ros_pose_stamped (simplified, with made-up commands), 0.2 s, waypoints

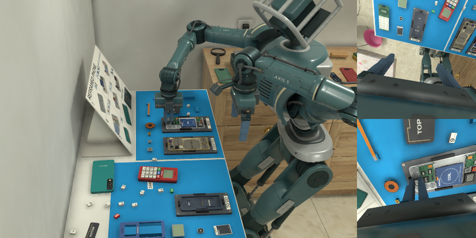R 451 -133 29, 0 0 -100, -100 0 0, 9. L 277 311 319, 0 0 -100, 0 -100 0, 110. Base. Camera 556 1292 1032, -8 -82 -57, -100 8 3
right_pose: {position: {x: 0.4512, y: -0.1325, z: 0.0290}, orientation: {x: 0.708, y: -0.706, z: 0.001, w: 0.000}}
right_gripper: {position: 0.0094}
left_pose: {position: {x: 0.2767, y: 0.3113, z: 0.3194}, orientation: {x: 1.000, y: 0.000, z: 0.000, w: 0.000}}
left_gripper: {position: 0.1100}
base: {forward: 0.0000, left: 0.0000, turn_left: 0.000}

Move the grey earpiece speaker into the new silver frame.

right_pose: {position: {x: 0.4512, y: -0.1325, z: 0.0292}, orientation: {x: 0.707, y: -0.707, z: 0.001, w: 0.001}}
right_gripper: {position: 0.0124}
base: {forward: -0.0001, left: -0.0001, turn_left: 0.000}
